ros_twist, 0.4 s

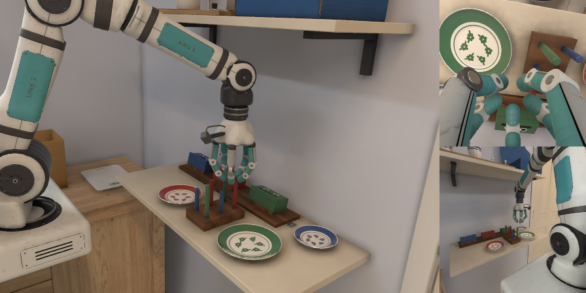R 512 -159 160, 0 0 -100, 72 69 0, 27, tips 0 -22 147, 20 -7 146, 12 17 146, -12 17 146, -20 -7 146. Base. Camera -74 -838 534, 59 74 -32, 79 -61 4

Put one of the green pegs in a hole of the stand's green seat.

twist: {linear: {x: 0.012, y: 0.043, z: -0.003}, angular: {x: 0.00, y: 0.00, z: 0.00}}
gripper: {position: 0.027}
thumb: {thumb_x: 0.000, thumb_y: 0.000, thumb_z: 0.000}
index: {index_x: 0.000, index_y: 0.000, index_z: 0.000}
middle: {middle_x: 0.000, middle_y: 0.000, middle_z: 0.000}
ring: {ring_x: 0.000, ring_y: 0.000, ring_z: 0.000}
little: {little_x: 0.000, little_y: 0.000, little_z: 0.000}
cmd_vel: {linear: {x: 0.001, y: 0.000}, angular: {z: 0.000}}
